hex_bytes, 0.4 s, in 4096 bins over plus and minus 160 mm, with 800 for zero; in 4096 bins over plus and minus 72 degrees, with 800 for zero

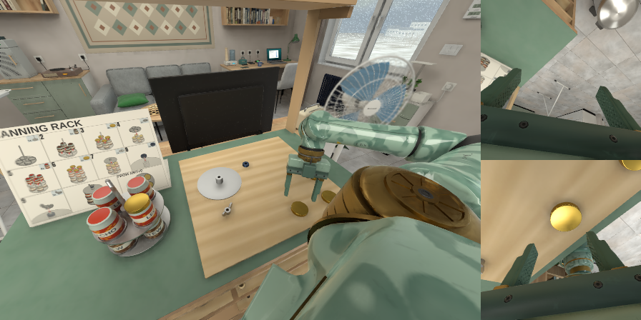R 188 408 331, -9 94 -33, 97 0 -26, 72. L -459 179 -125, -33 90 27, -62 1 -79, 110. Base. Head -52 39. Camera 488, 0 63 78, 100 0 0

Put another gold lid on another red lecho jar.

8278758347F68017E0583800800800800800800000800800800800800
